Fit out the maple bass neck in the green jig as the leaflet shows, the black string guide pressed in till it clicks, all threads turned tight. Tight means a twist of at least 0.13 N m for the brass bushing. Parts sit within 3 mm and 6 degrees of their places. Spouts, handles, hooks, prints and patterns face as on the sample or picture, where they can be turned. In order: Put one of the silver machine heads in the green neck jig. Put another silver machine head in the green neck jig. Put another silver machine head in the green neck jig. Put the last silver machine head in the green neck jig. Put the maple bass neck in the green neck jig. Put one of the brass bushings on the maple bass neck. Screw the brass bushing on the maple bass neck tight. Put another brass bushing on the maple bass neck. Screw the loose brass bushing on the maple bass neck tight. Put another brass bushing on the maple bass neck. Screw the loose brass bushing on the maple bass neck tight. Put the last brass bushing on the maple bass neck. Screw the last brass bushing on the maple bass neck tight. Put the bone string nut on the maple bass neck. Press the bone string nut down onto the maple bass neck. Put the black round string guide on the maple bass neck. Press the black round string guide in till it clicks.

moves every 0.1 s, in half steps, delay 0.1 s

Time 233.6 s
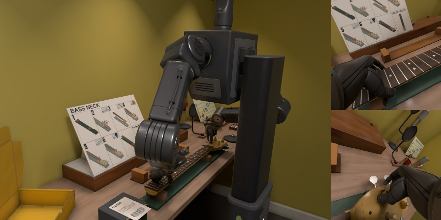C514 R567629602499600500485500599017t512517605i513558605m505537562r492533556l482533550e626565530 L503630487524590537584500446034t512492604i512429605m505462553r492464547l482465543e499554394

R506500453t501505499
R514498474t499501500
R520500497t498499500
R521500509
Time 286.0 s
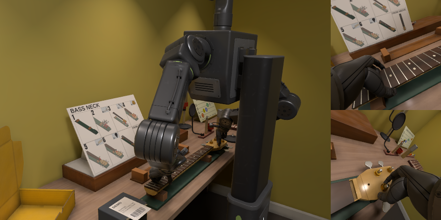C514 R578628591500600500501500600014t513522604i513561606m505537563r491534556l482533550e631558521 L502630487524590537584500446034t512492605i512429605m505462553r492464547l482465543e499554394

R518500491i499495499
R516500521i500494499
R511500549i501493499
R500500548i501494499
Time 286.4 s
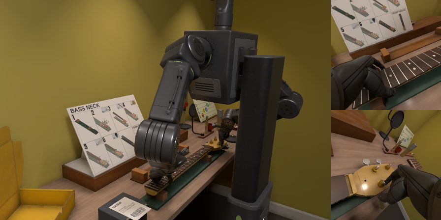C514 R581628591500600500502500600013t513521604i512558605m505536562r491534556l482533550e633556520 L503630487524590537584500446034t512492605i512429605m505462553r492464547l482465543e499554394

R490500527i500499500e499508529
R483500504i500502500
R478500495
R477500498t502502500
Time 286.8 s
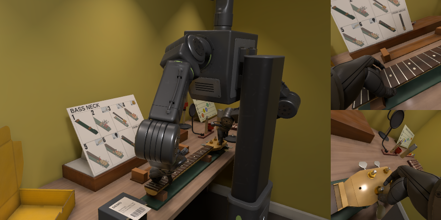C514 R580628596500600500502500600015t511519604i513556605m505536563r491534556l482533550e633558525 L503630487524590537584500446034t512492605i512429605m505462553r492464547l482465543e499554394

R478500504
R480500511t502503500
R484500508i500501501
R486500479t502505500
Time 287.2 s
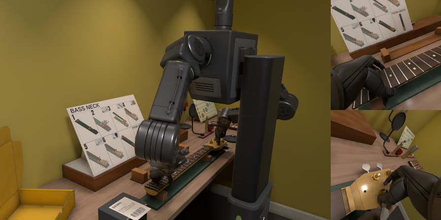C514 R577628596500600500502500600016t512518605i513557605m505537563r491534556l482533550e631560525 L503630487524590537584500446034t513492605i513429605m505462553r492464547l482465543e499554394

R490500453t502506500
R499500455
R510500475t499500500
R517500496t499498500
